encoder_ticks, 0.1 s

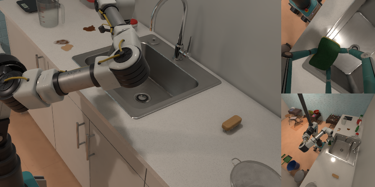R joints 130 43 -97 119 117 -93 64, 508 -134 1029, 0 0 -100, 98 19 0, 65, tips 0 -39 200, 33 21 200, -33 20 200. Torso joints 246. Base. Camera -196 -1150 1852, 50 62 -60, 81 -58 8
3525,2543,949,3399,3383,990,2774,65,0,-39,200,33,21,200,-33,20,200,246,0,0,2048

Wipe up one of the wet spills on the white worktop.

3525,2545,949,3400,3383,990,2772,50,0,-34,199,29,17,200,-29,17,200,246,3,63,2048
